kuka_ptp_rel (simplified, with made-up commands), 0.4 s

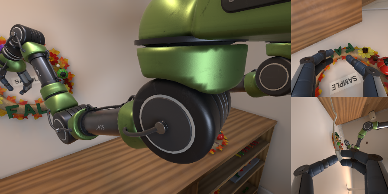R joints 16 65 87 50 -96 -121, 708 -182 596, 10 91 -39, -97 18 16, 4, tips 0 -12 128, 12 11 130, -12 9 129. L joints 20 65 82 -25 -93 -145, 735 508 482, 36 11 -93, 41 87 26, 30, tips 0 24 146, 12 -23 147, -12 -23 147. Torso joints 614. Base. Camera -67 386 630, 80 -51 -31, -54 -84 -3

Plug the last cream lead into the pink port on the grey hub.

R: PTP_REL {A1 6.20, A2 -6.28, A3 14.05, A4 11.26, A5 -2.84, A6 7.47}
R: GRIP(0.0)
R: SET_index({index_x 0.0, index_y -0.9, index_z -0.9})
R: SET_middle({middle_x 0.0, middle_y 1.1, middle_z 1.4})
L: PTP_REL {A1 -0.02, A2 0.02, A3 -0.12, A4 -0.01, A5 0.07, A6 0.04}
L: GRIP(30.2)
